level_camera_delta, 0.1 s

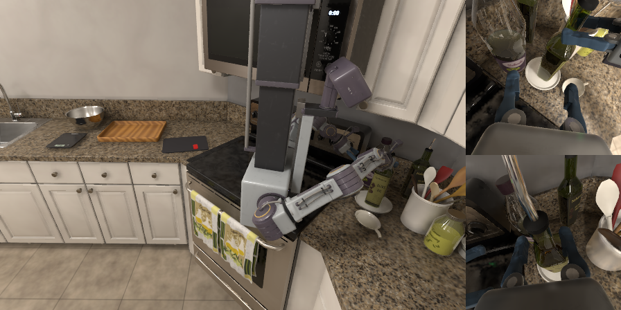R 671 551 921, 66 43 62, 68 0 -73, 49. L 575 571 998, 77 59 -25, -32 1 -95, 72. Base. Camera 794, 1 50 87, 100 -1 0

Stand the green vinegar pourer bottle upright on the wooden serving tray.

R512500512501500500460 L500500500500500500500 B500500500
